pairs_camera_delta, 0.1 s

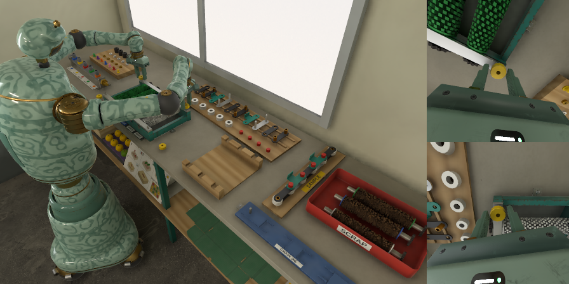R -132 -180 1436, 1 76 65, -55 55 -63, 39. L -404 -369 1662, 2 76 65, -85 -34 41, 39. Base. Camera 888, -2 -75 -66

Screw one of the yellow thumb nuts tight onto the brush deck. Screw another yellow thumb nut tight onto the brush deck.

R: position x=+0 y=+0 z=+1 rotation rx=-0.5 ry=-22.3 rz=-19.5 | L: position x=+0 y=+0 z=-1 rotation rx=-0.4 ry=-22.1 rz=-18.8 | base forward=+0 left=+0 turn_left=+0.0
